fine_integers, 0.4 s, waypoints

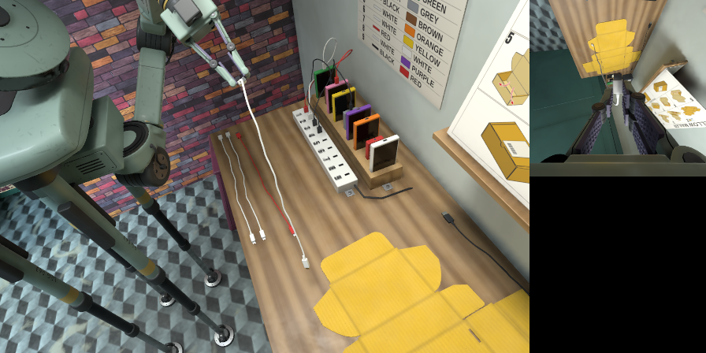R 530 -170 487, 31 -65 -69, 94 14 30, 15. Base. Camera 497 -696 798, 3 66 -75, 94 -28 -20
53013,-16996,48668,16436,16892,-3472,1479,0,0,0

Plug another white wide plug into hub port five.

57209,-24395,44784,17223,17150,-4959,1115,1,2,-1
